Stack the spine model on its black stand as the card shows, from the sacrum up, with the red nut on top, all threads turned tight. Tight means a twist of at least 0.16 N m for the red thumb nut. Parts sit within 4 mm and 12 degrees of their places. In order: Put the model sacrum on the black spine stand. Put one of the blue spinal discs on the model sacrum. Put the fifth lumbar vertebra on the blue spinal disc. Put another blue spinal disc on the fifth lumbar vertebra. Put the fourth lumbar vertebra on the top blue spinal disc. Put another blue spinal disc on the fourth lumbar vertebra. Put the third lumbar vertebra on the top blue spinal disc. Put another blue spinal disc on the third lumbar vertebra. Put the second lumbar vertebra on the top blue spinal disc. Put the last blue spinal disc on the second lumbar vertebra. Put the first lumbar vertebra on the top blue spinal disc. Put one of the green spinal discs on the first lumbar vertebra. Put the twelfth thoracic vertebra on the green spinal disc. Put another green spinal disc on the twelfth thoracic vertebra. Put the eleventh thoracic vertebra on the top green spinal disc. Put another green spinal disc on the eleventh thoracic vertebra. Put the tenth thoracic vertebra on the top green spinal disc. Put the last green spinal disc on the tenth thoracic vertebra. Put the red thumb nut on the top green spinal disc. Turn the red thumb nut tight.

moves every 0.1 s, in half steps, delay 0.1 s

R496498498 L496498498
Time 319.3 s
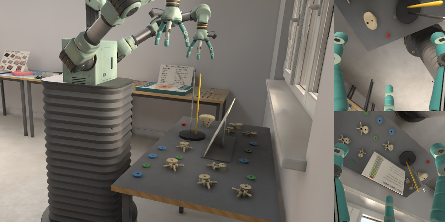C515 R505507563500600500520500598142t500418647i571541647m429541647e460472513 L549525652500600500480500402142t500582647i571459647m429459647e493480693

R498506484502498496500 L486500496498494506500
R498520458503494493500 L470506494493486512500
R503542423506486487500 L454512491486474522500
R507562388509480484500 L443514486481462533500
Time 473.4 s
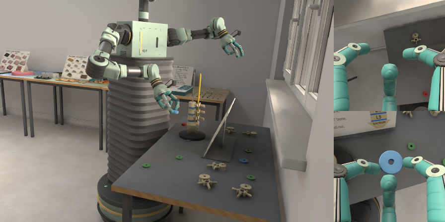C515 R512588583548577458419521446037t500475634i530517648m518489595e421538574 L610525686556580480494480402051t500534639i539477647m518511595e588486766

R546356565499512502500
R540352565500514500500
R533350564500516500500
R526350566500518500500
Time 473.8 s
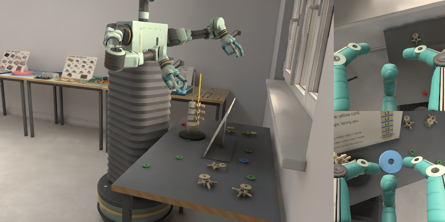C515 R520564594545577455415521451037t500475633i530517648m518489595e442528571 L610525686556580480494480402051t500534639i539477647m518511595e588486766

R524354571499518502500
R526374583499518502500
R532402594499516502500
R531442591
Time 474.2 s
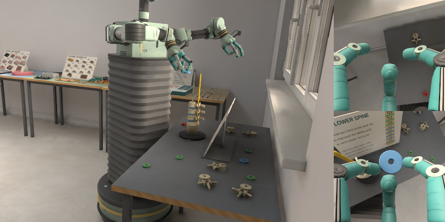C515 R525541606541576450411521459037t500475633i530517648m518489595e464498574 L610525686556580480494480402051t500534639i539477647m518511595e588486766

R529474575500506500500
R521496553e554482543
R512502533e535502526
R506502518
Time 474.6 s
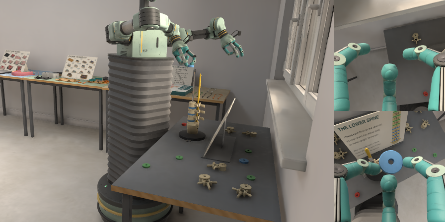C515 R530537619539576448410520463037t500475633i530517648m518489595e478481585 L610525686556580480494480402051t500534639i539477647m518511595e589486766

hold
hold
hold
R516496509
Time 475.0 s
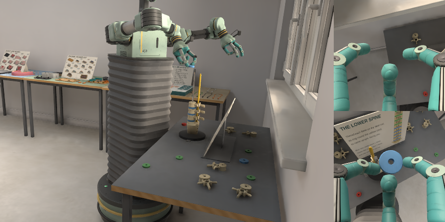C515 R531537620539577449410520463037t500475633i530517648m518489595e481482587 L610525686556580480494480402051t500534639i539477647m518511595e589486766

R532496516
R540498519
R530502517
R515508511
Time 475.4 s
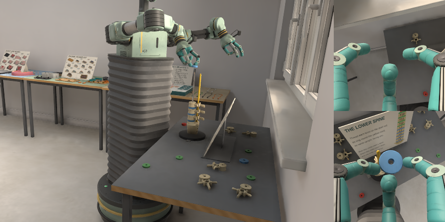C515 R536537622538577449409520463037t500475633i530517648m518489595e484482589 L610525686556580480494480402051t500534639i539477647m518511595e588486766

R504510506
R497512501
R496512500
R496514500
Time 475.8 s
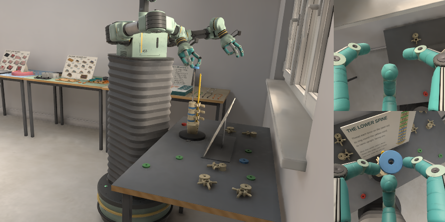C515 R538539623539577449410520463037t500475633i530517648m518489595e486484591 L610525686556580480494480402051t500534639i539477647m518511595e589486766

R497518501
R497528501
R497544501e506554496
R496572500e504582491
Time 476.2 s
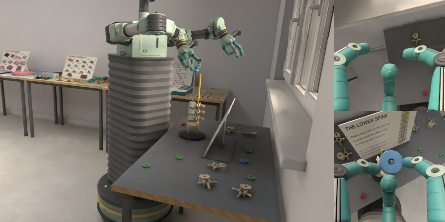C515 R538543623539577449410520463037t500475633i530517648m518489595e486487590 L610525686556580480494480402051t500534639i539477647m518511595e589486766

R497598501t500503499e504608495 Le501498498
R497622501t500504499e498630495
R497632503e492644503
R495632502i497497499e483640504
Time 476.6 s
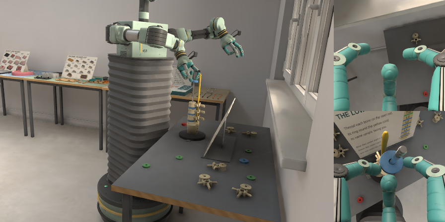C515 R538560623539577449410520463037t500477633i530518648m518489595e487502590 L610525686556580480494480402051t500534639i539477647m518511595e588486766

R495620502t500501500i496496499e477630508
R495596502
R495570502
R496542500
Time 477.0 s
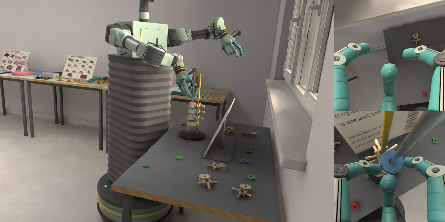C515 R538579623538577448409520463037t500477633i531518648m518489595e485523591 L610525686556580480494480402051t500534639i539477647m518511595e588486766

R496526500
R497512501
R497504501
hold
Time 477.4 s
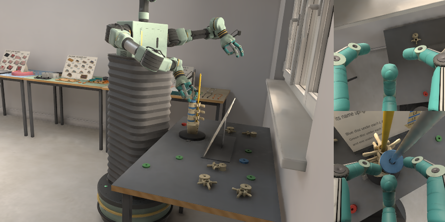C515 R538584623539576448410520463037t500477634i530518648m518489595e483529592 L610525686556580480494480402051t500534639i539477647m518511595e588486766

hold
Rt500493503i504502500
Rt500492503i503501499
Rt500492503
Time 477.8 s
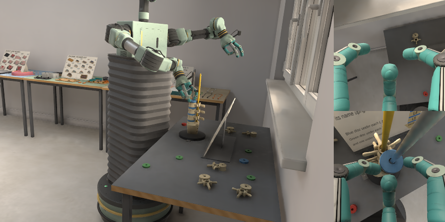C515 R537585623539577449410521463039t500474635i531519648m518489595e483529592 L610525686556580480494480402051t500534639i539477647m518511595e588486766

Rt500495501i503501499
Rt500499501i504502499
hold
Rt500501500i503502500
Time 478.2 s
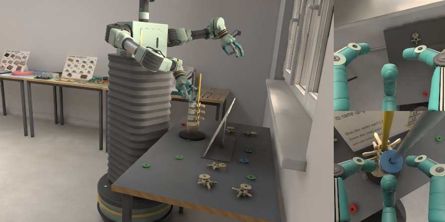C515 R538585623539577449410521463046t500468637i535520647m518489595e483529592 L610525686556580480494480402051t500534639i539477647m518511595e588486766

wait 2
R480494511 L505506498500490500500
R461490520 L512516497500480500500
R438482528 L523528492500464500500
R425472518502502501500 L528534490500454500500
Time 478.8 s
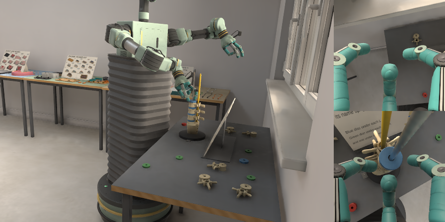C515 R535584625539577449410521462047t500469637i537521647m518489595e484528592 L611526686556581482498480402051t500534639i539477647m518511595e589486765

R423454478503506503500e479446463 L532544486502442501500
R428440430505510504500e436442431 L531550483502434501500
R434430389504516506500e399446411 L528552481502428501500
R440426372507518505500 L519550480500424500500
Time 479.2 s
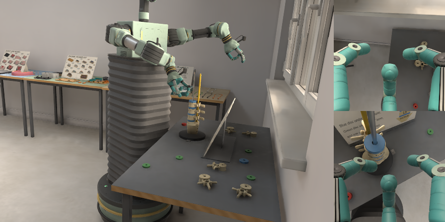C515 R524578623537577449409520465047t500469637i537521647m518489595e482520587 L617533684558581500528480406051t500534639i539477647m518511595e592483753

R444426367507520505500 L512550481500424500500
R446428368507522505500 L509548484500424500500
R445430370505526504500e368458443 L504546485498424499500
R442432371505528504500e369464455 L500546485498424499500
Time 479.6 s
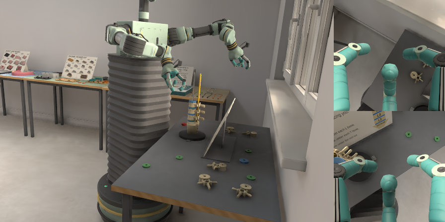C515 R514566601529581448405519476047t500469637i537521647m518489595e460511573 L620542681552582525565481426051t500534639i539477647m518511595e595478735

R432436373506532502500e373468467 L496546483498424499500
R422436377504534502500e374462474 L493544482500424500500
R405436392502532501500e372464484 L489542480500424500500e495526411
R391434408498526499500 L486542481498424499500e496538422
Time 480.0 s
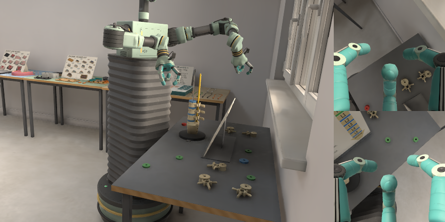C515 R503556580518583447402517493047t500469637i537521647m518489595e438504566 L620551679536582545590481462051t500534639i539477647m518511595e594478719

R381432423497518497500 L486544483498424499500e498552434
R377428432495510496500 L485542485498426499500e496552437
R375424436495504496500 L483542484500426500500e494556443
R378420435 L483542484500426500500e492556447
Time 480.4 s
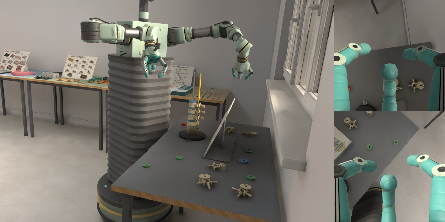C515 R485545565513582444402519505047t500469637i537521647m518489595e414499566 L617559676513582556598481505051t500534639i539477647m518511595e593484708

R382418434496500498500 L482542486500424500500e494560454
R390420436 L481542483500424500500e492562464
R407432447 L480542485501424498500e493560466
R429446459 L480544485501426498500e494562473
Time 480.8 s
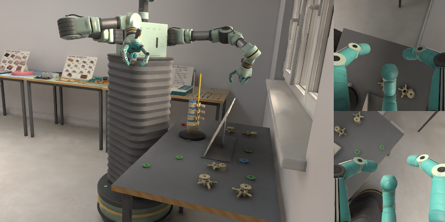C515 R465532554514581443402520505047t500469637i537521647m518489595e389497573 L614566673488582556587481546051t500534639i539477647m518511595e593493701

R457466477 L481544488500424500500e494562484
L481544488500426500500e496568494
L480542487500424500500e500576504
L480542487500424500500e501568513
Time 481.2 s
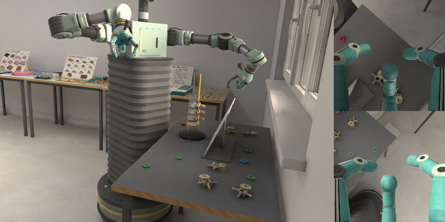C515 R455525548514581443402520505047t500469637i537522647m518489595e379496578 L610573670466582546559480578051t500534639i539477647m518511595e592503698

L480544487502424501500e498564519
L480542487501424503500e499554522
L478544486501424503500e501556533
R498498504500502500500 L480544487499424502500e505558550
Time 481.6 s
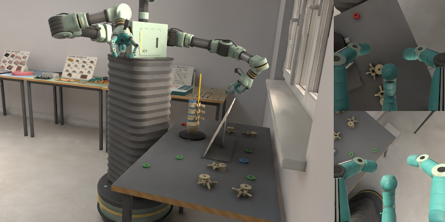C515 R455525548514581443402520505047t500469637i537522647m518489595e379496578 L606581667449581528520480596051t500534639i539477647m518511595e592513702

L482546486499424502500e503554558
L484546487499424502500e504550563
L487546484500424504500e500538561
L489546485500424504500
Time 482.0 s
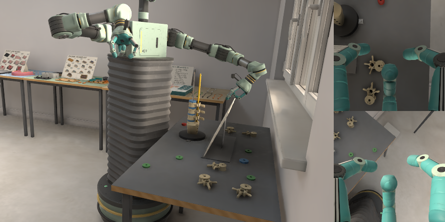C515 R455525548513581443402520506047t500469637i537522647m518489595e379496578 L603589663440580503477479595051t500534639i539477647m518511595e593522712

R499498502 L493550482498424504500
L496554483498424504500
L503558482496424505500
L510564482496424505500
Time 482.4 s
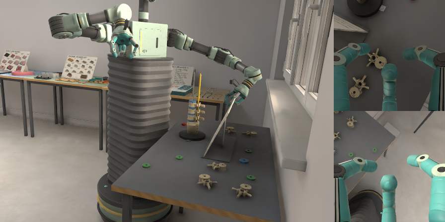C515 R455525548513581443402520506047t500469637i537521647m518489595e380496578 L602597659443579478439478576051t500534639i539477647m518511595e593527724

L519572482496426505500
L522576483496430505500
L521572487496442505500
L516562494497456503500
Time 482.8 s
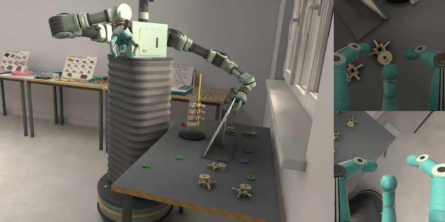C515 R455525548513581443402520506047t500469637i537522647m518489595e380496578 L605609655455577454414476545051t500534639i539477647m518511595e591534732

L508546497497470501500
L504530500498480499500
L500516500
hold
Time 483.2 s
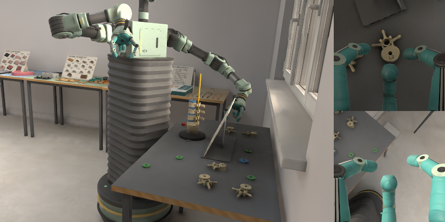C515 R456525548513581443402520506047t500469637i537521647m518489595e380496578 L608618654465575444407475526051t500534639i539477647m518511595e589539734

hold
hold
L494516499
L491536496
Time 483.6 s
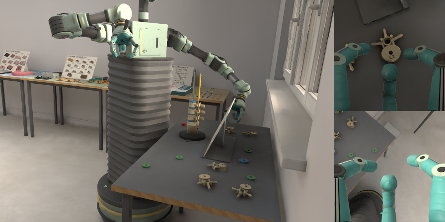C515 R455525548513581443402520506047t500469637i537522647m518489595e380496578 L608620654466575443406476524051t500534639i539477647m518511595e588540734

L488554493
L488556493
L492548494
L492536499
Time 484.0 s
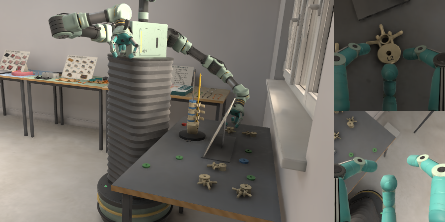C515 R455525548513581443402520506047t500469637i537521647m518489595e380496578 L606628652466575444406475524051t500534639i539477647m518511595e586545730

L496524498
L497516501e486520483
L497508501e488516486
hold
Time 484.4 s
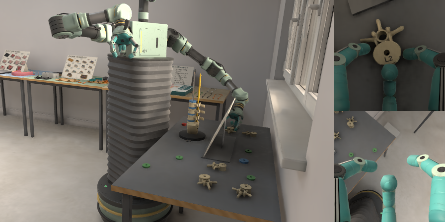C515 R455525548513581443402520506047t500469637i537522647m518489595e380496578 L606633652466575443406476524051t500534639i539477647m518511595e584549726

hold
hold
Lt500503501i492505500
Lt500491499i490506501
Li490506501
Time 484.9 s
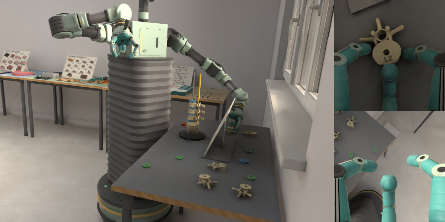C515 R455525548513581443402520506047t500469637i537522647m518489595e380496578 L606633652466575443406476524049t500535639i536479647m518511595e583550726

Li490506500
Lt500497499i492505499
Lt500497497i487507497
Lt500499498i488507497
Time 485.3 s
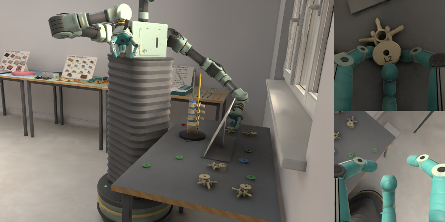C515 R455525548513581443402520506047t500469637i537522647m518489595e380496578 L606633652466575443406476524038t500527638i528483648m518511595e583550726

Lt500498498
Lt500497497
Lt500494497
Lt500492496
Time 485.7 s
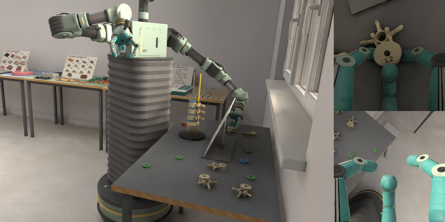C515 R455525548513581443402520506047t500469637i537522647m518489595e380496578 L606633652466575443406476524037t500528637i525484648m518511595e583550726

hold
hold
hold
Le503494488
